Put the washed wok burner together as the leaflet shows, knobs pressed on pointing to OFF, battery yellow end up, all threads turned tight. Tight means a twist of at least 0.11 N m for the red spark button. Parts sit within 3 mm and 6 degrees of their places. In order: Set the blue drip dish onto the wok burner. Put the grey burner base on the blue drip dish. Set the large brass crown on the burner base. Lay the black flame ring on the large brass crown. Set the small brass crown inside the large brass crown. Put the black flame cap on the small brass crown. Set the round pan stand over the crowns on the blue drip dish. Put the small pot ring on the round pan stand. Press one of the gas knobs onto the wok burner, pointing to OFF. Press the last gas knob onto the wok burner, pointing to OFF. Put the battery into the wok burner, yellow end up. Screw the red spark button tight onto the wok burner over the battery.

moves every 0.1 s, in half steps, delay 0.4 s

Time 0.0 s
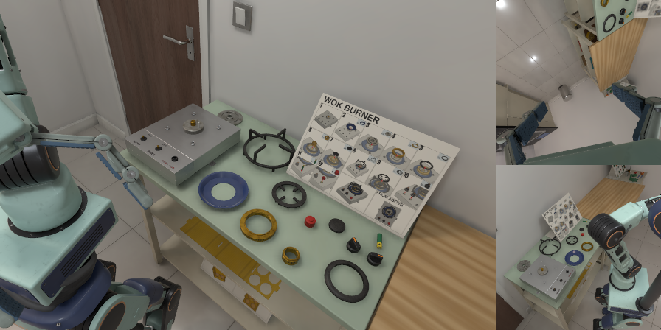C544 R463574286562572469569469566138e385520389

hold
B500498500
B498493500
B497486500
B496479500
B494473500
B493469500
B493467500
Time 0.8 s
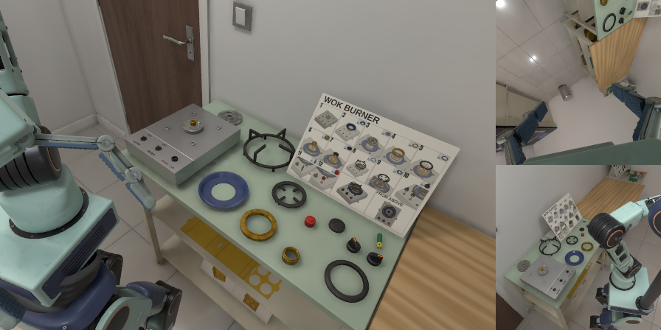C544 R466574285562572469568469566138e388520387

B493467500
B494469500
B494473500
B495477500
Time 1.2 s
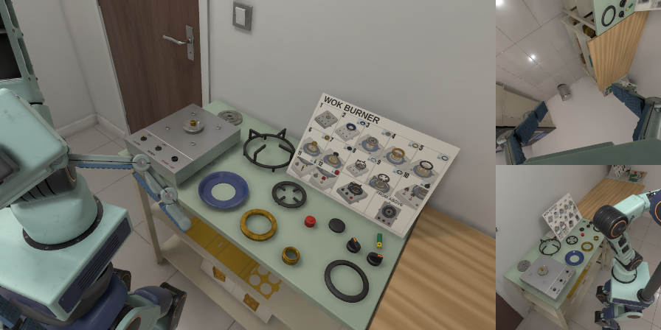C544 R476574279562572469568469566138e396520382

B496482500
B498489500
hold
hold
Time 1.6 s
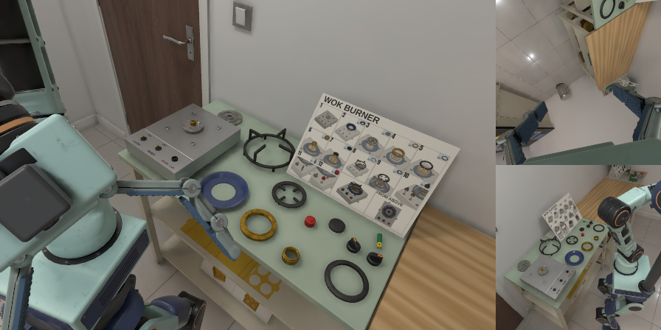C544 R487574272562572469569469566138e408520375

hold
hold
hold
hold
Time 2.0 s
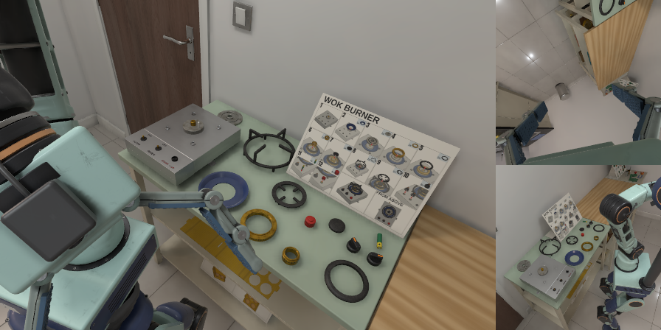C544 R491574270562572469569469566138e413520372

R503496527501494494460
R508490556505484487460
R512480590504476478460
R518476609505470474460
R524468623501464474460e433546532
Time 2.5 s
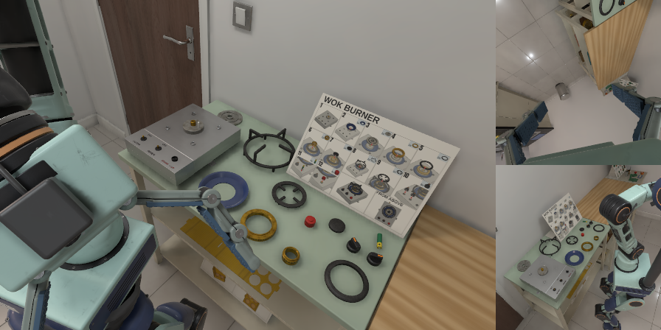C544 R491574270562572469568469566138e413520372

R528464623497462475460e434548526
R534464620490464478460e434548518
R541464616483466481460e439542509
R552468614477468483460e449536502
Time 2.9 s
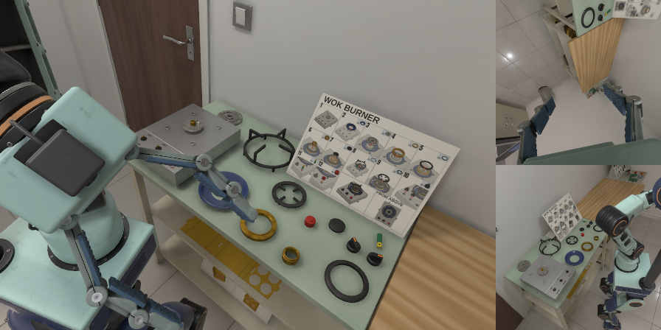C544 R494569291578561485548457577095e398530381

R562474612470472484471e458530498
R571482607466476485500e467518492
R578490604462478485500e478504486
R580502603462480485500e488492477
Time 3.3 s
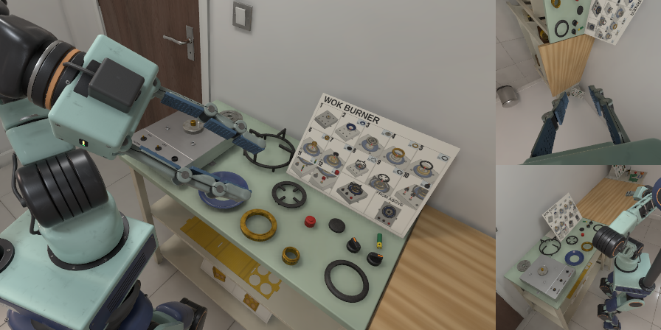C544 R503561317588547501519461590037e385540384

R578514602464480487500e496478469
R573528599465478489500e509460455
R569542597467474492500e526446448
R564560593468466496500e552436453
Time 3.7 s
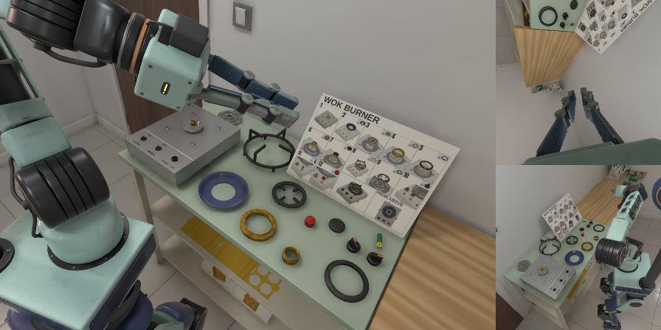C544 R519558340592539506500485599015e380542382

R557576588467460502500e579436470
R552588581468452506500e604436477
R545596576472442509500e627432461
R535596564476436508500e644430427
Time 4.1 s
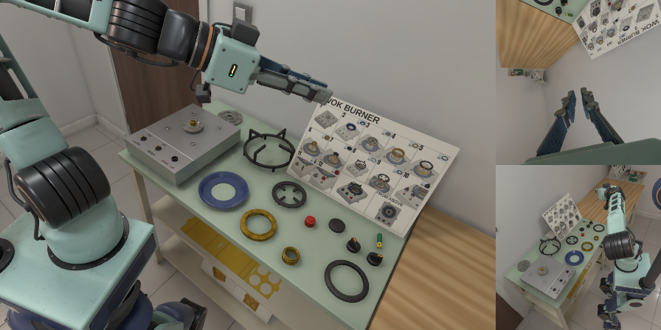C544 R535566362593535513482512598015e386531373

R523588553481436505500e650436398
R509570540488444498500e631454380
R501552529493454493500
R496542524495458493500
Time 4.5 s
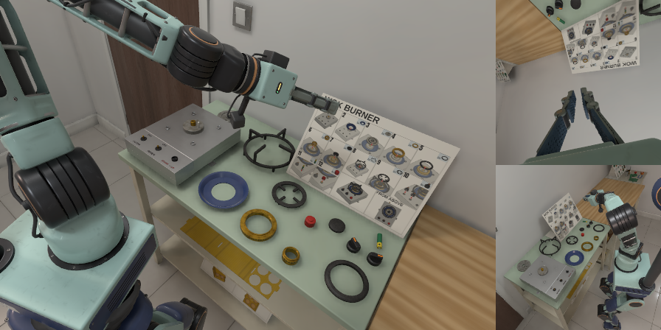C544 R544583377584544533452529583015e404521369

R489548524494454489500e608514329
R478566528494446480500e621538346
R461584535489442473500e621556376
R451592535484442466500
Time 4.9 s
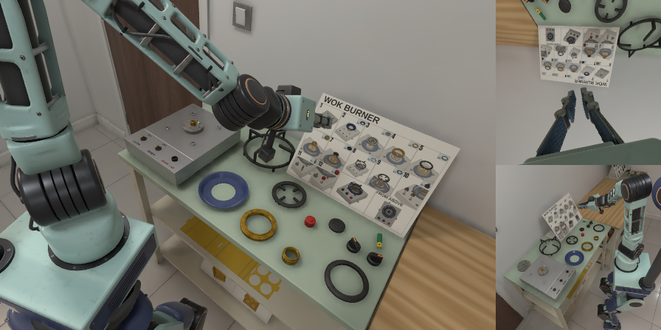C544 R546600388563548562422538549015e438510334

R445592532478446463500
R446592528473450462500
R449594523467452461500
R456592516465454461500e554534504
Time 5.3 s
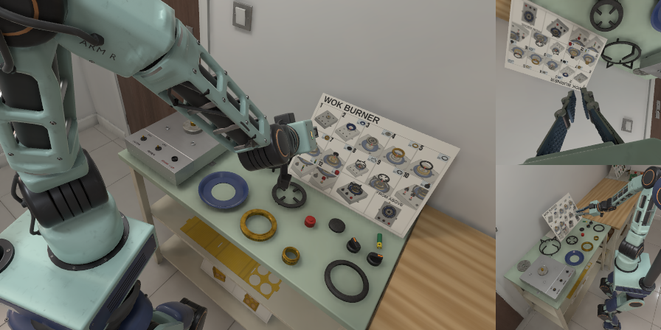C544 R540615395541544580417555512015e463521306

R459594513464450463500e553534510
R458594508465448469500
R451588501466446473500
R445574490466444477500
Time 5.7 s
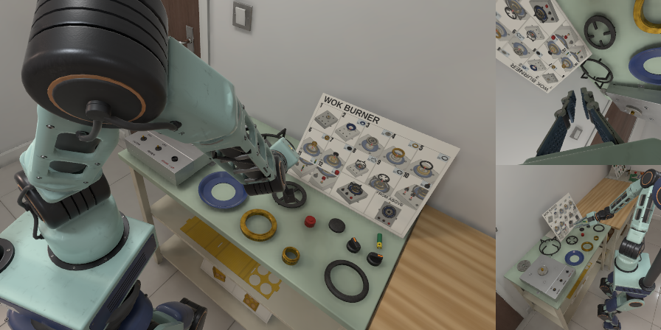C544 R528635400523552582440574470015e478531303

R440552474467442482500
R433526457470440486500
R435516447478442490500
R444526451492446490500
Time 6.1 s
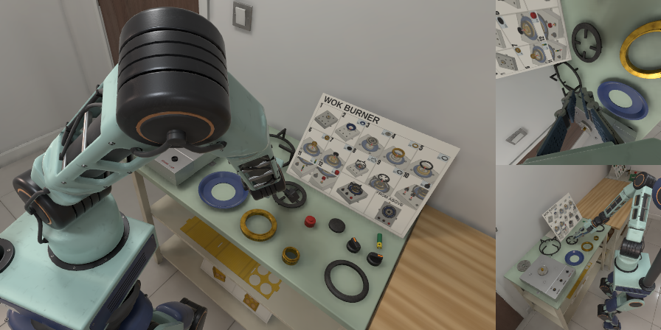C544 R520653402508565575472574438015e486535307

R464544467501460494500
R485552485500482498500
R494542497
R498520500
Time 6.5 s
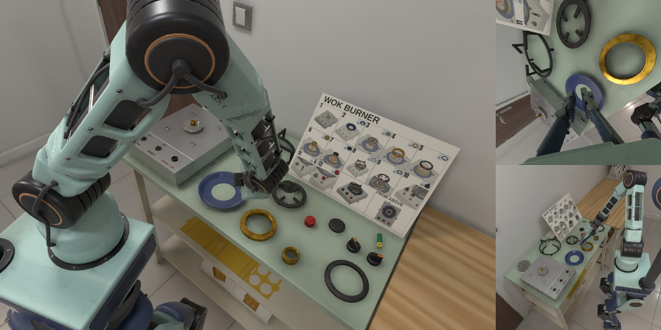C544 R504662392485580558518560422015e484530322

hold
R500500500
hold
hold
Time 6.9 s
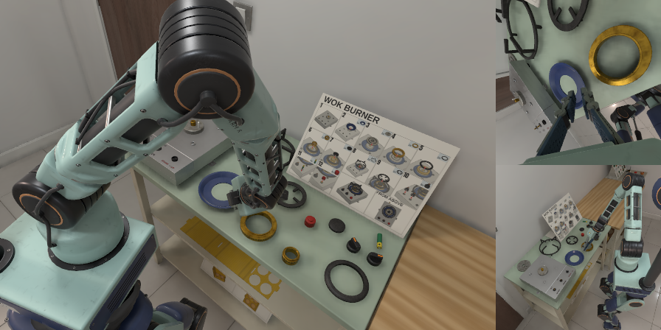C544 R501671389478580556529560426015e491536320

R500514502
R497532506
R494542511
R493544515
R493536517500500500500
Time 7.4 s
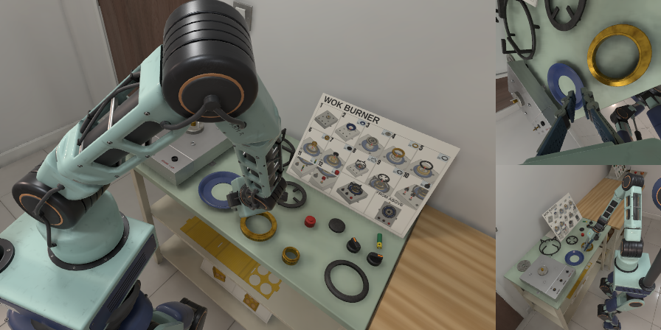C544 R501672389479580556529560425015e492537320

R495524515500500500485
R496512509
R499510508
hold
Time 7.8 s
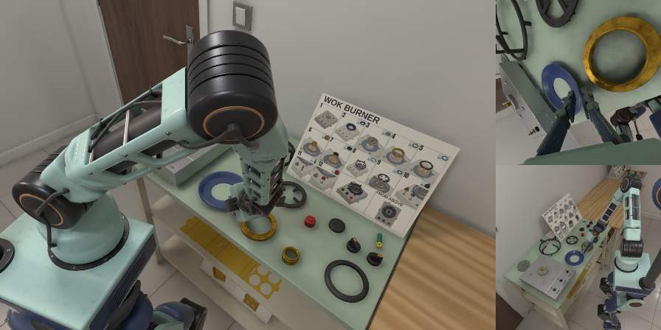C544 R500681392478580556529560425015e500546319

R500506502500500500500
hold
hold
hold
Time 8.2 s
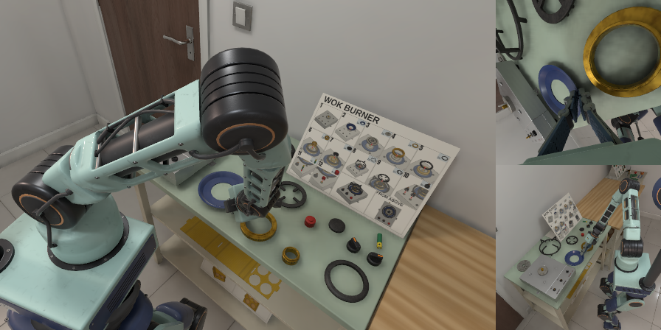C544 R499682393478580556529560426005e501547319

hold
R500480502
R499450504
R496418509500494500500
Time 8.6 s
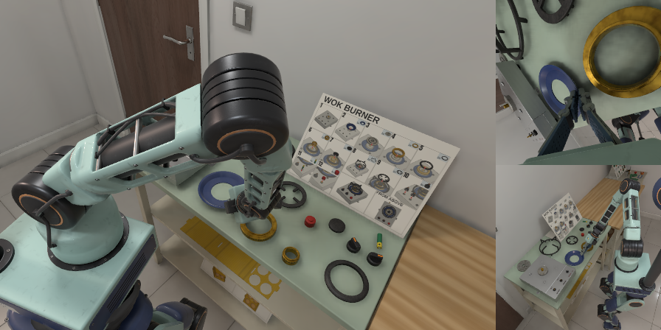C544 R499682393478579557528561426004e501548318

R490402519506490503500
R483406537506488503500
R474418560507486503500
R468436582507486503500
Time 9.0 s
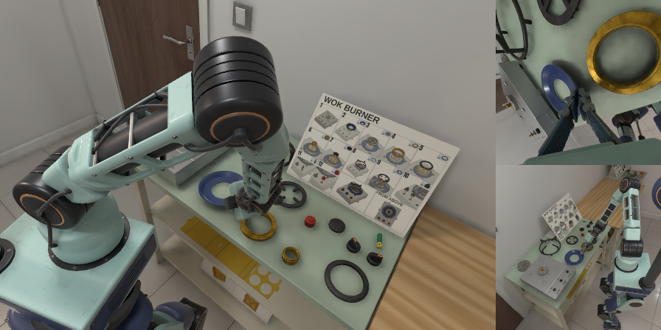C544 R499675394478580556529560425004e493538322

R464456591507488503500
R463472597506490503500
R461484598506490503500
R461490600506490503500
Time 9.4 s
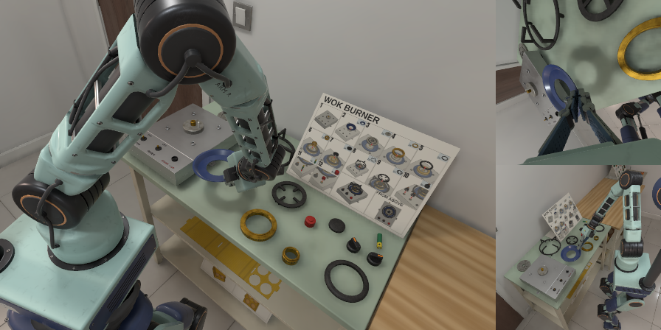C544 R495656404471578556535563431004e482527330

R461490600506492503500
R458492602506492503500
R461494600506490503500
R463498597506490503500
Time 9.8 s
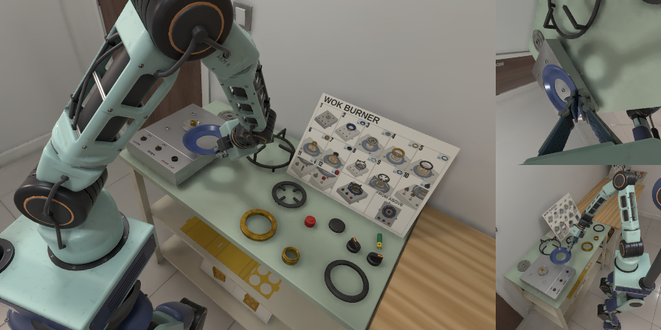C544 R486651425465575556539566436004e484529341

R467504587506492503500
R479512557
R491516525504498501500
R499510506
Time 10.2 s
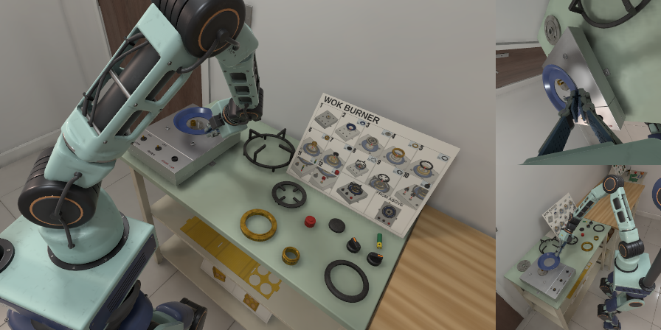C544 R478649448459573554543568441004e487534355

R502506500
hold
hold
hold
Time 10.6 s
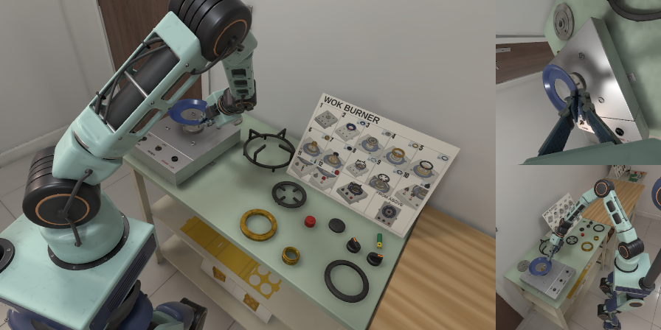C544 R473652458456571555544570444004e489539361

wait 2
R502518498500500500500
R502534498498500500500
R502538498498500498500
R500532498498500498500
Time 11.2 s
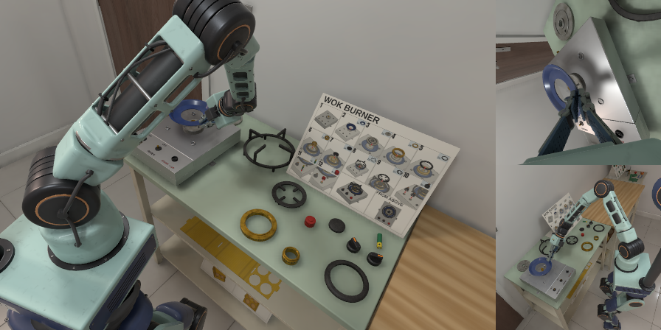C544 R473652458456571555544570444004e490539361

R500526498
R500520498
R502520498500500500500
R500522500
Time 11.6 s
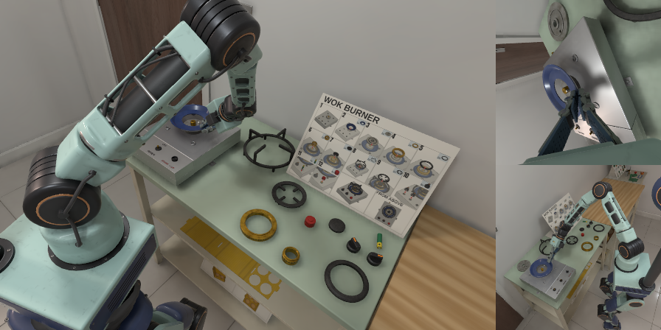C544 R474659458457573554545569443004e492543363

R500514500
R500504500
hold
hold
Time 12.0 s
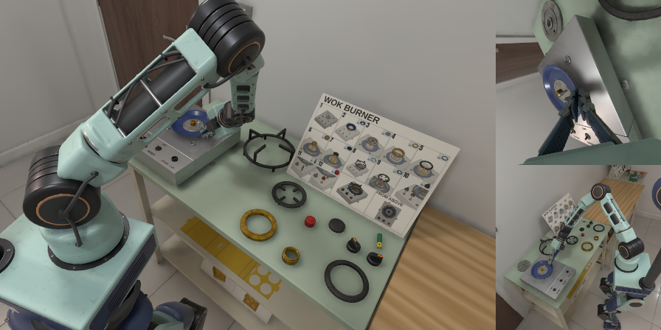C544 R474664458457573553545568443004e495547364

R500500500500500500510
R500500500500500500507
hold
hold
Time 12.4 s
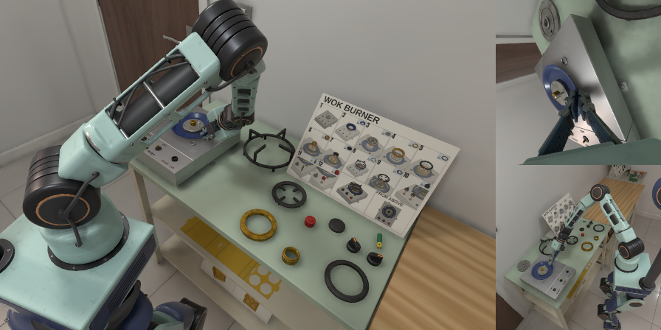C544 R474665458457573553545568443003e495547364

hold
hold
R510482490
R520460481499500496540
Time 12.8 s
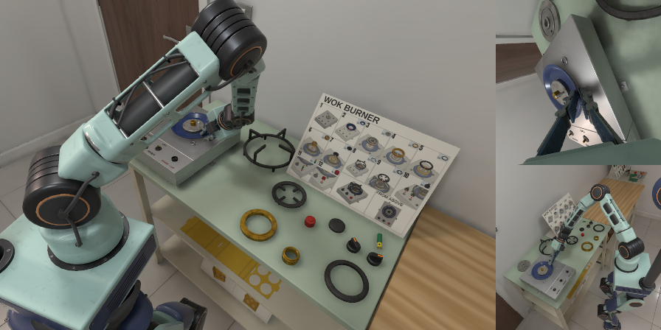C544 R474665458457573553545568443012e495547364

R519440506493502482540
R514438543489504471540
R515456580488504467540
R522480598486506467540
R525502606488506469540
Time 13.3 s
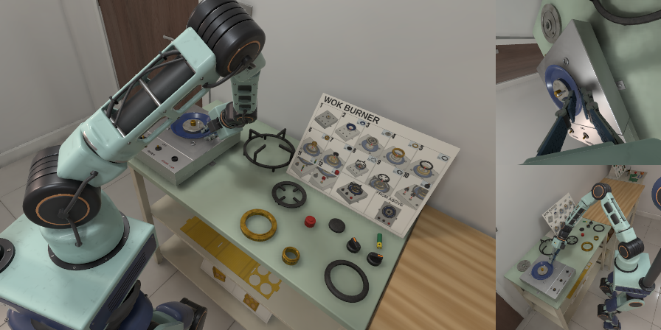C544 R477660455460575553547566442019e488539363

R522514610489504470540
R522520608491504472540
R523524606491504472532
R525530606489506470500
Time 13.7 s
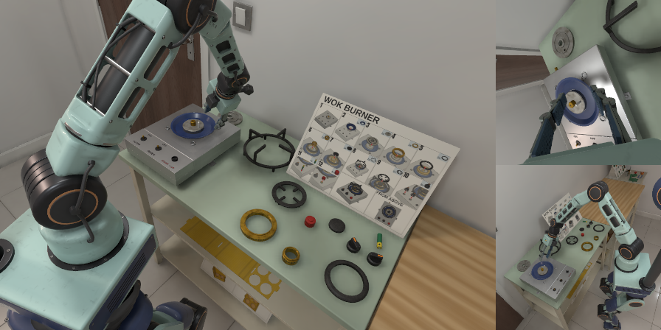C544 R482652473481587545559547434073e469535381

R523534604489506470500
R521544595489504470500
R519556585488504469500
R511560559491504474500
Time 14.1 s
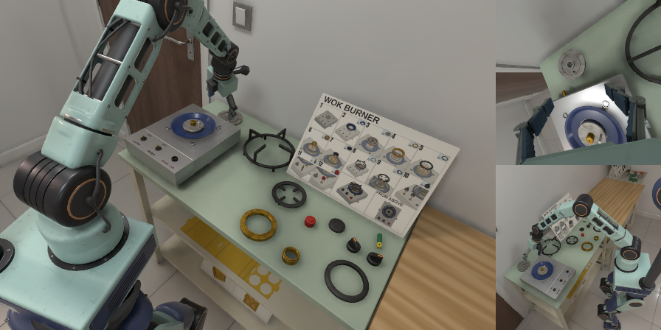C544 R487657496500593538565529429126e455549403

R506558534494502478500
R506536513498502487500
hold
R500502500
